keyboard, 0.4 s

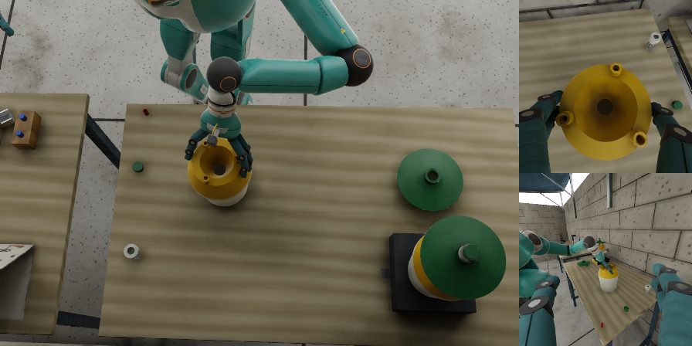R -530 932 699, 81 7 -57, -57 -2 -82, 126, tips 0 -75 146, 12 74 147, -12 74 147. L -146 1151 413, -15 86 -48, -96 -1 27, 122, tips 0 70 146, 12 -66 148, -12 -71 146. Base. Camera 1318, -4 95 32, 100 4 0

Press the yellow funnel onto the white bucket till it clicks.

L> z5 thumb 0 22 -4 index 0 -17 -3 middle 0 -19 -4
